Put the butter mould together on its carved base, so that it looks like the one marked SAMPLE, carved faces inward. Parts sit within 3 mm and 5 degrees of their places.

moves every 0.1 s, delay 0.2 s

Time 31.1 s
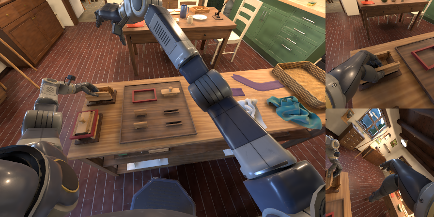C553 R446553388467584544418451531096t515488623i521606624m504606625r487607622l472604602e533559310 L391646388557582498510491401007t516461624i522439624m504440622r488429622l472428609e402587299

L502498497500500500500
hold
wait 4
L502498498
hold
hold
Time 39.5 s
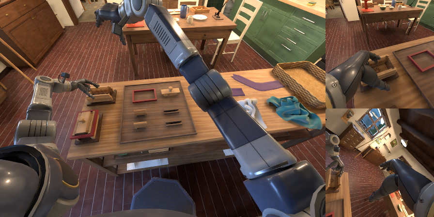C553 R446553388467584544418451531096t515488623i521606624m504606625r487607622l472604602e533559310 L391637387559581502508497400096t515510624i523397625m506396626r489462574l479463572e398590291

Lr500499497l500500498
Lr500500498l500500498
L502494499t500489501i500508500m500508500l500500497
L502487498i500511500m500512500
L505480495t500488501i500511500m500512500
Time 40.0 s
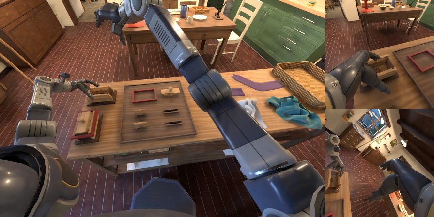C553 R446553388467584544418451531096t515488623i521606624m504606625r487607622l472604602e533559310 L391637387559581502508497400096t515512623i523396625m506394625r490460566l478461561e398590291

L512475490t500488500i500511500m500512500
L522479483500500501500t500487500i500512500m500512500
L533490476500500502500t500488500i500511500m500512500
L541500471500499502500t500489500i500511500m500512500e502529465
L544503469t500490500i500512500m500512500e506528466
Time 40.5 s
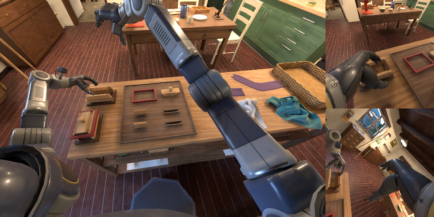C553 R446553388467584544418451531096t515488623i521606624m504606625r487607622l472604602e533559310 L400628381557582503509497400057t515489624i523418625m506416625r490460566l479461560e395598280

L544504469501500501500t500491500i500511500m500512500e511527470
L544504470501500502500t500492500i500506500m500505500e514525473
L544504470t500497500m500504500e517523475
L543505469500500501500i500501500m500501500e520522477
L543506469499499502500t500496499i500503499m500504499e522521477
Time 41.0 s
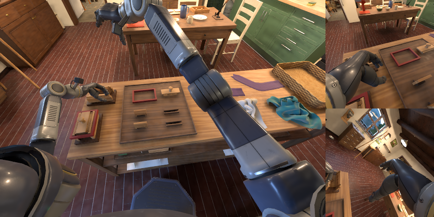C553 R446553388467584544418451531096t515488623i521606624m504606625r487607622l472604602e532559310 L421630366555583505511499401031t515477625i523431626m506429626r490460566l479461560e401613262

L543506469t500498500i501500500m500501500
L543505470500500502500i500499500
L543505470500500502500
L542505470500500502500e541519479
L540506470e550517479
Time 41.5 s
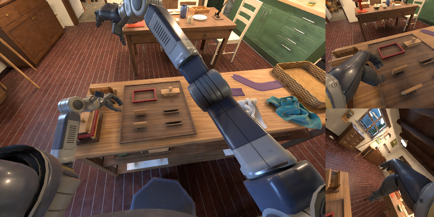C553 R446553388467584544418451531096t515488623i521606624m504606625r487607622l472604602e532559310 L444633350552585506513499401028t515475624i524432625m506432625r490460566l479461560e419625249

L533503476500500501500e543511483
L523501485500500501500e508501487
L516502488500500501500e454486489
L512504488e437478491
L510506490499500500500e462483496
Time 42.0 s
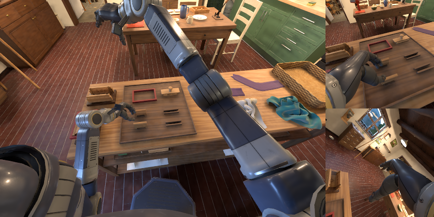C553 R446553388467584544418451531096t515488623i521606624m504606625r487607622l472604602e531559310 L461635339550586507514500401028t515475625i523431625m506432625r490460566l479461560e426628240

L508505494e485492498
L506504497e491495499
L503503498e490495500
L501503499e490495501
Le493497501
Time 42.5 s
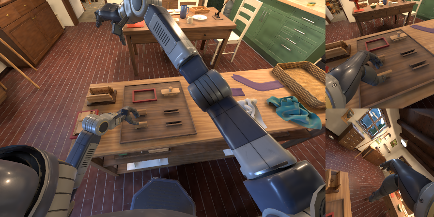C553 R446553389467584544418451531096t515488623i521606624m504606625r487607622l472604602e532559310 L465638336550587507514500401028t515475625i523431625m506432625r490460566l479461560e414622238

hold
hold
hold
L502505499e492496501
L502512499501500501500e485491501
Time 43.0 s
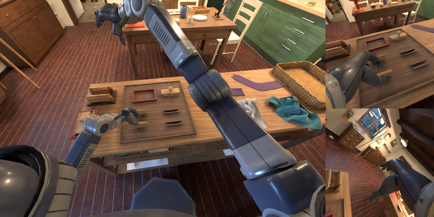C553 R446553388467584544418451531096t515488623i521606624m504606625r487607622l472604602e532559310 L465639336550586507514500401028t515475625i523431625m506432625r490460566l479461560e412621238

L502517500e484490502
L503518500e487491503
L504516500e491494503
L504513499e494496503
L503510499e494496503
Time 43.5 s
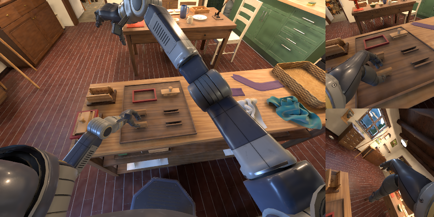C553 R446553388467584544418451531096t515488623i521606624m504606625r487607622l472604602e532559310 L466646336549587507514500401028t515475625i523431625m506432625r490460566l479461560e405616239

L502507499e494496504
L501505499e494496504
Le495496504
L501501499
hold
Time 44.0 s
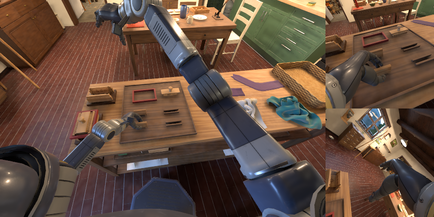C553 R446553388467584544418451531096t515488623i521606624m504606625r487607622l472604602e532559310 L467651336549587507514500401028t515475625i523431625m506432625r490460566l479461560e402614241

L501499499
hold
Lt501493500i498504500m498505500
Lt502486498i499509498m498509497
Lt502484497i499509498m499509497
Lt502484496i499509497m500508496
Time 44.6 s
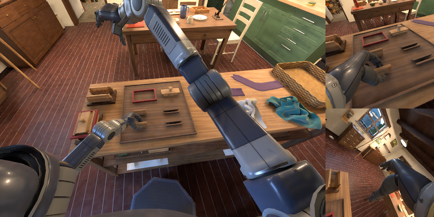C553 R446553388467584544418451531096t515488623i521606624m504606625r487607622l472604602e532559310 L467651336549587507514500401022t515471625i522433625m505434626r490460566l479461560e402614241

Lt502486496i499509497m500508496
Lt501484495m500508496
Lt501482493
Lt501481492
Lt501482492
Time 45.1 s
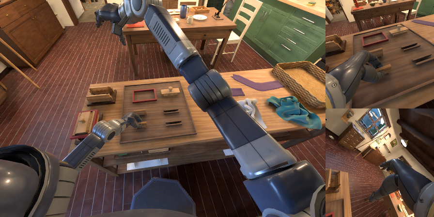C553 R446553388467584544418451531096t515488623i521606624m504606625r487607622l472604602e532559310 L467651336549587507514500401005t517460623i522440624m504440623r490460566l479461560e402614241

Li499509496
Lt501483493
hold
hold
hold
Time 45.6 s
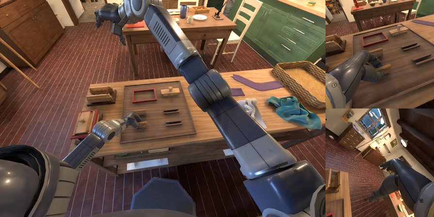C553 R446553388467584544418451531096t515488623i521606624m504606625r487607622l472604602e532559310 L467651336549587507514500401005t517459623i521440623m504440623r490460566l479461560e402614241

hold
L500500499
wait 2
L500494499e495497504
L500489499e491494508
L501485499e488491510
L501483499e491492509
L501486499
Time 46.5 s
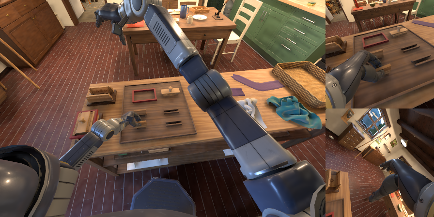C553 R446553388467584544418451531096t515488623i521606624m504606625r487607622l472604602e532559310 L467647336549587507514500401005t517459623i521439623m504440623r490460566l479461560e398611243

L501491499
L501494499
L501495499
hold
hold
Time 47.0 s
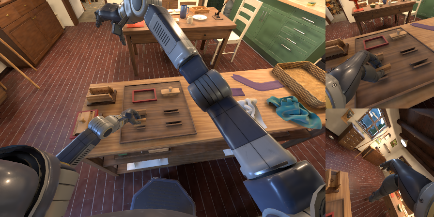C553 R446553388467584544418451531096t515488623i521606624m504606625r487607622l472604602e532559310 L467643336549587507514500401005t517459623i521439623m504440623r490460566l479461560e397610245

hold
L500491499
L498483501500499500500
L492479505501496500500
L484479509501492500500
L476484514501487501500
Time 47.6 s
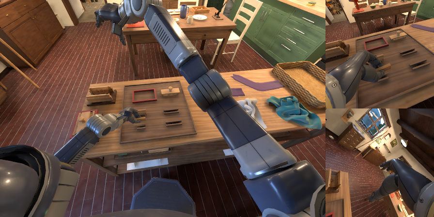C553 R446553388467584544418451531096t515488623i521606624m504606625r487607622l472604602e532559310 L465637338549587509517501401005t517459623i521439623m504440623r490460566l479461560e396610246

L469492519501484501500
L465496522502483501500
L463497522502482501500e505505504
L464497522502482501500
L464497522502482501500
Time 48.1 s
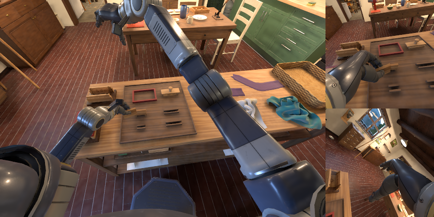C553 R446553388467584544418451531096t515488623i521606624m504606625r487607622l472604602e532559310 L450632348544587523541503409005t517459623i521439623m504440623r490460566l479461560e399612247

L465497522501482501500
L465496522501482502500e502501517
L465496523502482502500e500499519
L464496523502482502500e500498521
L465496522501482502500e500496523
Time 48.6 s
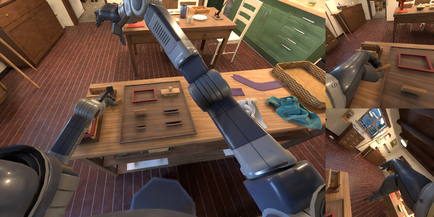C553 R446553388467584544418451531096t515488623i521606624m504606625r487607622l472604602e532559310 L429631361532587538569506428005t517459623i521439623m504440623r490460566l479461560e401614254

L465496523501482502500e499494525
L465496523501482502500e498492526
L465496523501482502500e498490528
L466496523501482502500e499488529
L466496523501482503500e500487530
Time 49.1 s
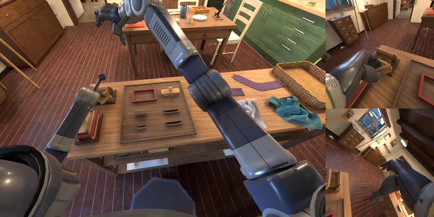C553 R446553388467584544418451531096t515488623i521606624m504606625r487607622l472604602e532559310 L408630374515587547589509455005t517459623i521439623m504440623r490460566l479461560e400610268

L465495523501482503500e501485532
L465495523501482502500e502483533
L467496522501483502500e504481533
L470497520500484502500
L476500516500487502500
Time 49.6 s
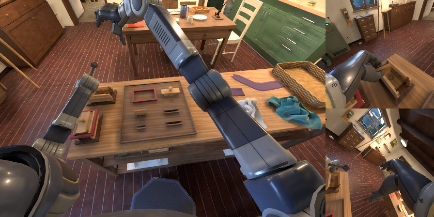C553 R446553388467584544418451531096t515488623i521606624m504606625r487607622l472604602e532559310 L388628388495587550598512487005t517459623i521439623m504440623r490460566l479461560e401601284

L482505511501491502500
L490508505501495501500
L496508501500497501500
L499507500
L501505499500500500500
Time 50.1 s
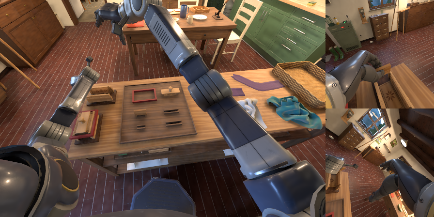C553 R446553388467584544418451531096t515488623i521606624m504606625r487607622l472604602e532559310 L377630395485586548599515505005t517459623i521439623m504440623r490460566l479461560e404597293

L501503499
L501501499
hold
hold
hold
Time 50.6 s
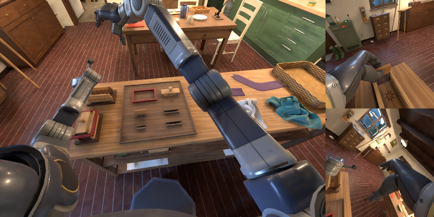C553 R446553388467584544418451531096t515488623i521606624m504606625r487607622l472604602e532559310 L377633395484586548599515506005t517459623i521439623m504440623r490460566l479461560e405598293

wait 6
L501500499
L501501499500501500500
L502502499
L501502500
L501502500
L501502499
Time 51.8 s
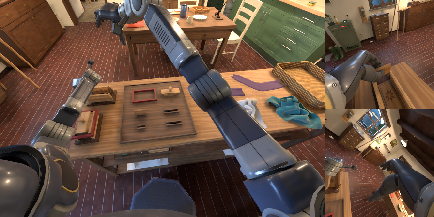C553 R446553388467584544418451531096t515488623i521606624m504606625r487607622l472604602e532559310 L377635395485586548599515505005t517459623i521439623m504440623r490460566l479461560e405598293

L502502498
L502502498
L500503498501501498500
L498504498501501495500
L496504498500500492500
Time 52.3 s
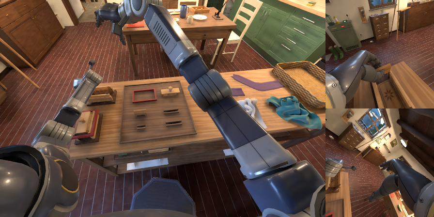C553 R446553388467584544418451531096t515488623i521606624m504606625r487607622l472604602e532559310 L377635396486586549599514504004t517460623i521440623m504440622r490460566l479461560e405598293

L496505498500499492500
L496506498500499493500
L497507498500500494500
hold
hold
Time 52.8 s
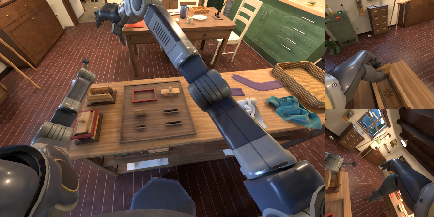C553 R446553388467584544418451531096t515488623i521606624m504606625r487607622l472604602e532559310 L375635396496586551600502504004t517460623i521440623m504441622r490460566l479461560e404598293

hold
L501504498
L501502498e498497501
L500501498
L500500498
hold
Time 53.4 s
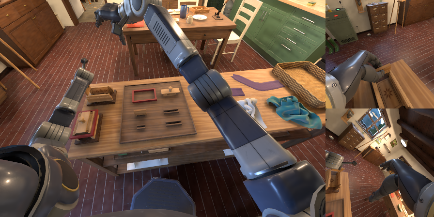C553 R446553388467584544418451531096t515488623i521606624m504606625r487607622l472604602e532559310 L375635396497586550600501504004t517460623i521440623m504441622r490460566l479461560e403597292

L502499499
hold
hold
hold
L501499498
hold
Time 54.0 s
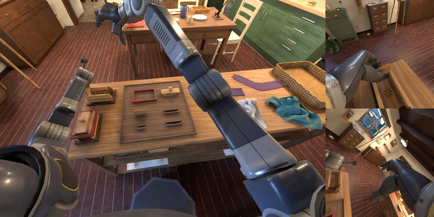C553 R446553388467584544418451531096t515488623i521606624m504606625r487607622l472604602e532559310 L376635395497587550600501504004t517460623i521440623m504441622r490460566l479461560e403597292

hold
hold
hold
L501499499500500501500
L502499499500500502500
L502499499499501503500
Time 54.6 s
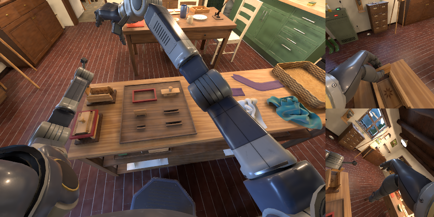C553 R446553388467584544418451531096t515488623i521606624m504606625r487607622l472604602e532559310 L376635395496587550600502505004t517460623i521440623m504441622r490460566l479461560e403597292

L502498499499501503500
L503498499499501503500
L503498500499501503500
L503498500499501503500
L502498499499500504500
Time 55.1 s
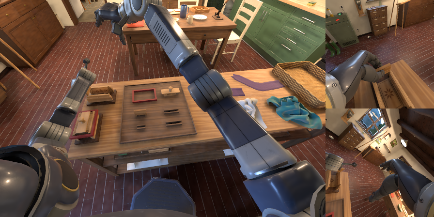C553 R446553388467584544418451531096t515488623i521606624m504606625r487607622l472604602e532559310 L377635395493587548600507503004t517460623i521440623m504441622r490460566l479461560e404597292

L503498499499500504500
L503498499499501503500
L502499499
L501501498500500501500
L502501499
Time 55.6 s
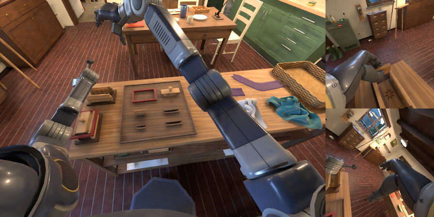C553 R446553388467584544418451531096t515488623i521606624m504606625r487607622l472604602e532559310 L377634396488588547599512502004t517460623i521440623m504441622r490460566l479461560e404597293

L502501499
L500500499501500498500
L498501498501500495500
L497501498501500493500
L496501498501500492500
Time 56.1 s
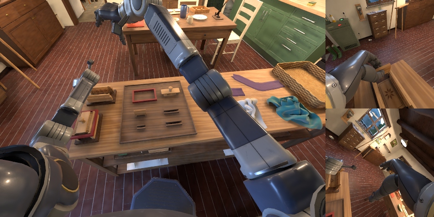C553 R446553388467584544418451531096t515488623i521606624m504606625r487607622l472604602e532559310 L377636396491588548600509502004t517460623i521440623m504441622r490460566l479461560e404598293

L497500498501500493500
L498499498501500496500
L500498499501500498500
L501499499
hold
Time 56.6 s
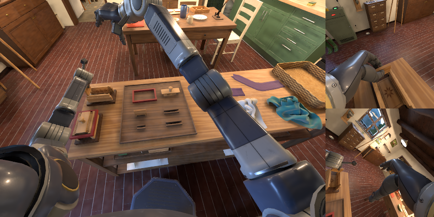C553 R446553388467584544418451531096t515488623i521606624m504606625r487607622l472604602e532559310 L376636395500587549600499502004t517460623i521440623m504441622r490460566l479461560e404598292

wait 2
L501500498501501500500
L501502497502501501500
L500505497
L500509498
L501512498
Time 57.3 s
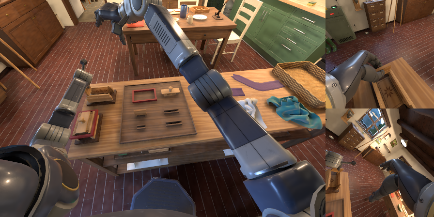C553 R446553388467584544418451531096t515488623i521606624m504606625r487607622l472604602e532559310 L376637395500586550600500501004t517460623i521440623m504441622r490460566l479461560e404599290

L501513499
L501512499e502500501
L501512498e501499501
L501510498
L501508498
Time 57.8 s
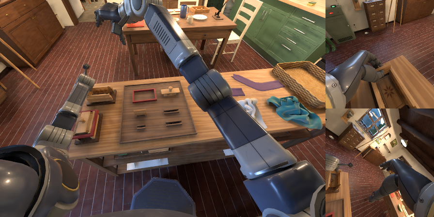C553 R446553388467584544418451531096t515488623i521606624m504606625r487607622l472604602e532559310 L376645395500586550600500501004t517460623i521440623m504441622r490460566l479461560e405600290

L501506499
L501504499
L501502499
L500501499
Li500507497
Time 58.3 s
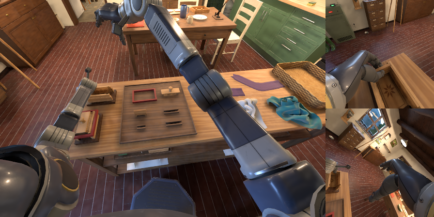C553 R446553388467584544418451531096t515488623i521606624m504606625r487607622l472604602e532559310 L376649395500586550600500501004t517460623i521440623m504441622r490460566l479461560e406601290

hold
L501501499
Li499508497
hold
hold
Lt500491497i500504499m500503499
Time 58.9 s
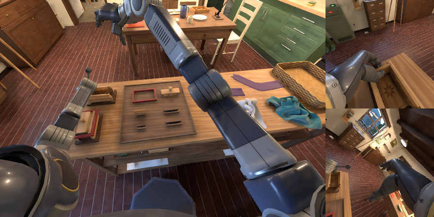C553 R446553388467584544418451531096t515488623i521606624m504606625r487607622l472604602e532559310 L376649395500587550600500501004t517460623i521439623m504441622r490460565l479461559e406601291

Lt500501500i501500500m500501500
Lt500502500i500499500m500499500
Lt500502500i500497500m500497500
Lt500503500i500496500m500496500
Lt499509500i501494501m500494501
Lt498510501i501494502m501495502
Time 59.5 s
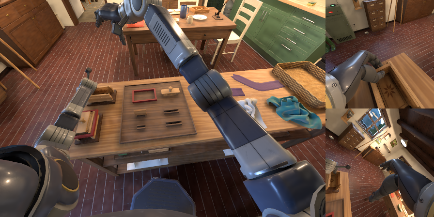C553 R446553388467584544418451531096t515488623i521606624m504606625r487607622l472604602e532559310 L376649395500587550600500501011t517463623i521436623m504438622r490460565l479461559e406601291

Lt498509501i501497502m502496502
L501496499i501500501r500500501
L501489499
L503479498501502500500i501501500m501499501
L507470495500504500500
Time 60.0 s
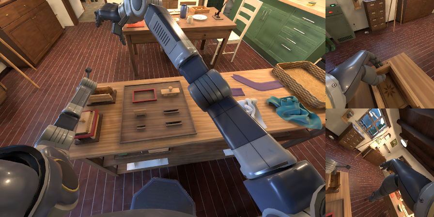C553 R446553388467584544418451531096t515488623i521606624m504606625r487607622l472604602e532559310 L376647395500586550600500501027t515474624i523432625m506433625r490460566l479461559e405601290

L515470492499507500500
L525476488499512500500e492503486
L533485485499515500500e493507481
L535493484498517501500e496510481
L536499484498518501500e498511482
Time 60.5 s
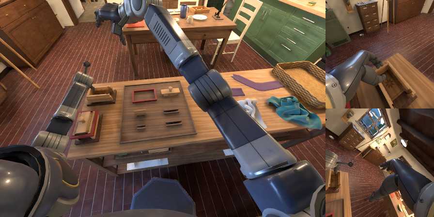C553 R446553388467584544418451531096t515488623i521606624m504606625r487607622l472604602e532559310 L386635391508587549599500484027t515474625i524432625m506432625r490460566l479461559e401603283

L537499484498518500500e499510482
L537499484498518500500e500509484
L537499484499518501500e500507485
L536499484499518501500e499506487
L536499484498518501500e499505489
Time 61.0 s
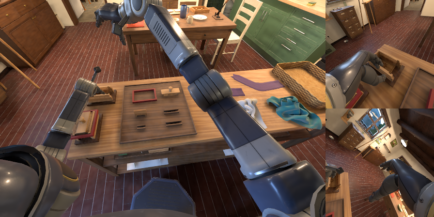C553 R446553388467584544418451531096t515488623i521606624m504606625r487607622l472604602e532559310 L409635381523589540586501449027t515474625i524432625m506432625r490460566l479461559e401609273

L537499484498518501500e500504491
L537499484499518501500e500502492
L536499484499517501500e499501493
L537499485499517501500e499501496
L537499485499518501500e499500497
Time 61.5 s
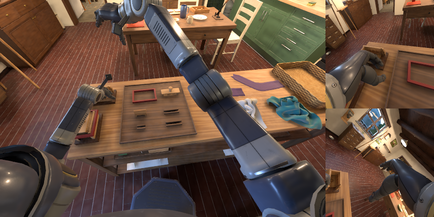C553 R446553388467584544418451531096t515488623i521606624m504606625r487607622l472604602e532559310 L429634373532591528565501424027t515474625i524432625m506432625r490460566l479461559e401611267

L537499484499518501500e498499499
L537499484499518501500e498498501
L537499484499518501500e498497503
L536499485499517501500e499496505
L535499485499516502500e499496506
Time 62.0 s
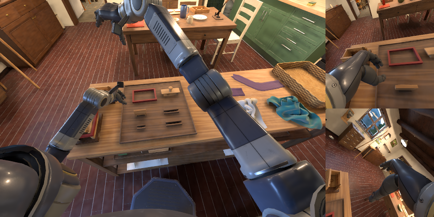C553 R446553388467584544418451531096t515488623i521606624m504606625r487607622l472604602e532559310 L447634365537592516538501408027t515474625i524432625m506432625r490460566l479461559e400610266

L530499487500514501500e499497507
L524500490500511501500e499498506
L517502493500508501500
L511505495500505500500
L506507497
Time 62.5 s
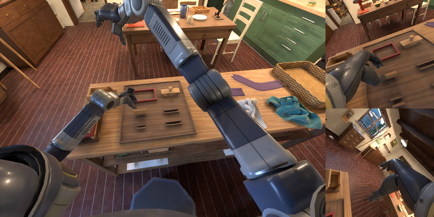C553 R446553388467584544418451531096t515488623i521606624m504606625r487607622l472604602e532559310 L461635359537593506516501401027t515474625i524432625m506432625r490460566l479461559e399609269

L502506498500501500500
L501504498
L501502499
L501501499
hold
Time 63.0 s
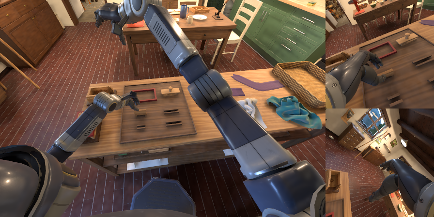C553 R446553388467584544418451531096t515488623i521606624m504606625r487607622l472604602e532559310 L463638358537593505513500401027t515474625i524432625m506432625r490460566l479461559e400610268

hold
L500499499
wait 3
L501506500
L502512500
L503516499499499500500
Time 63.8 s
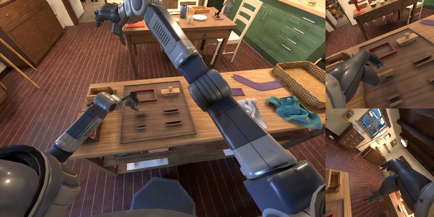C553 R446553388467584544418451531096t515488623i521606624m504606625r487607622l472604602e532559310 L463638358537593505513501401027t515474625i524432625m506432625r490460566l479461559e401611267

L503517499
L503516500
L503514500e502502498
L502510499
L501507499
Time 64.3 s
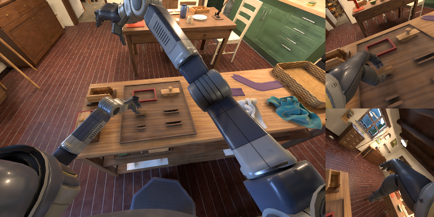C553 R446553388467584544418451531096t515488623i521606624m504606625r487607622l472604602e532559310 L464648359537593505514499401027t515474625i524432625m506432625r490460566l479461559e403613266

L501504499
L502502499
hold
L501500499
hold
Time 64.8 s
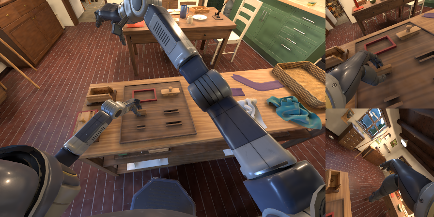C553 R446553388467584544418451531096t515488623i521606624m504606625r487607622l472604602e532559310 L464651359537593505514499401027t515474625i524432625m506432625r490460566l479461559e404614265

hold
Lt501492500i497504500m498505500
Lt501485498i498509498m498509497
Lt501484497i499509498m498509497
Lt502484496i500509497m500508496
Lt502484495i499509497m500508496
